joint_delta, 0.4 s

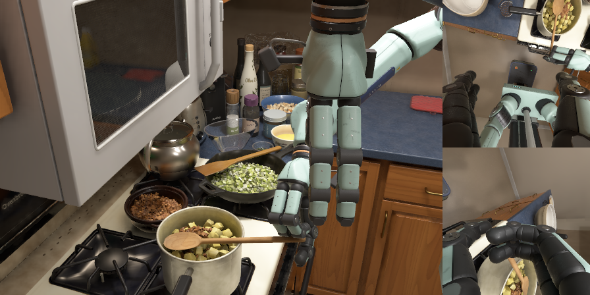R joints 5 26 22 114 25 45 -92, 520 56 194, 2 80 -61, 39 55 74, 13, tips 0 -61 173, 15 -26 119, -15 -25 119. L joints -42 10 -18 72 -65 134 75, 463 195 459, 0 0 -100, 25 -97 0, 152, tips 0 92 177, 15 -91 178, -15 -91 178. Torso joints 532. Camera 427 694 743, 29 -84 -47, -95 -32 -1

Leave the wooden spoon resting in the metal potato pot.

R525426509541496545491501t500500500i500499500m500499499 L500500500500500500501500
